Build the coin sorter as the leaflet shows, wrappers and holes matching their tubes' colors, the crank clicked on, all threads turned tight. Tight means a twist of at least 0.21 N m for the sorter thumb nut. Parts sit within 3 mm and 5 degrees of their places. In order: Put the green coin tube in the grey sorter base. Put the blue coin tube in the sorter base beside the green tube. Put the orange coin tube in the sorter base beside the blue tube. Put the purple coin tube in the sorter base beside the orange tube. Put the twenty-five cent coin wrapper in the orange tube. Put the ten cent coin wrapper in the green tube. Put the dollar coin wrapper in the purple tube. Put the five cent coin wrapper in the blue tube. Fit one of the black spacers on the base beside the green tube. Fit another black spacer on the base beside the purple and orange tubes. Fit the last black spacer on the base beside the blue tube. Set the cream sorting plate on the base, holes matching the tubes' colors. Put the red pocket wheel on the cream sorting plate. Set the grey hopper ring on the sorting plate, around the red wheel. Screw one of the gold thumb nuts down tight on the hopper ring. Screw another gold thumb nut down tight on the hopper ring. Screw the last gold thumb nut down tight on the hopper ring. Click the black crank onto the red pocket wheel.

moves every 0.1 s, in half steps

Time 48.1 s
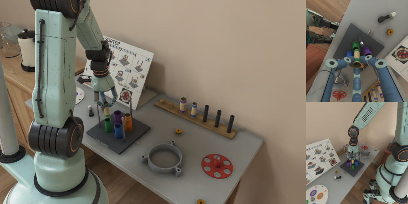C536 R452671480503600503556496583014t500485646i513507646m486508646e444544419

hold
R498510500498500500500
R498522500496500498500
R498522500
R498518500
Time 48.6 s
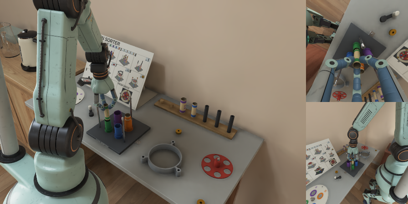C536 R451674480504600501556497583014t500485646i513507646m486508646e444545422

R500528498
R502542500
R502552500
R500554500
R498542500
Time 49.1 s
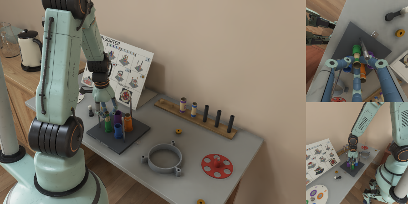C536 R452685480503600501556497583014t500485646i513507646m486508646e446549432

R500528500
R500514500
hold
hold
hold
Rt500505498i494496497m507496497
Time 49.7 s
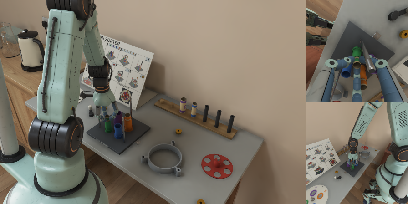C536 R451689480503600502556497583014t500485646i513507646m486508646e447551436

R500498500t500499500i499500500m501500500
Rt500498500i502501500m498501500
Rt500496500i503502500m496502500
Rt500490500i509506500m491505500
Rt500487500i512507500m488507500
